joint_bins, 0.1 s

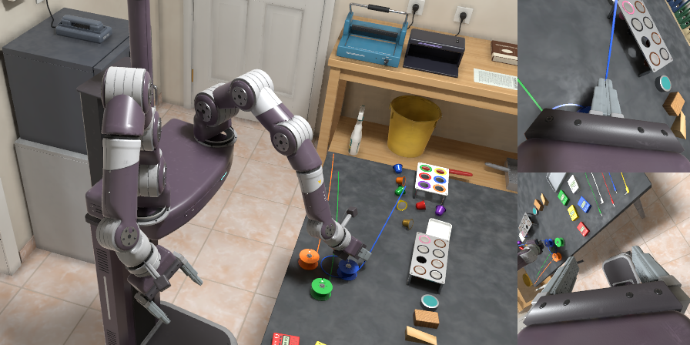R joints 64 13 5 128 44 47 101, 289 -398 1106, 43 27 -86, -24 -88 -40, 94. L joints -15 51 54 52 -99 40 -9, 574 194 852, 55 51 -67, 81 -51 28, 0. Torso joints 789. Base. Camera 722 -1111 2082, -29 74 -60, 90 42 8

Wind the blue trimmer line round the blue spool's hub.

128 128 128 128 128 128 128 255 134 120 134 136 122 127 125 1 128 128 128 128
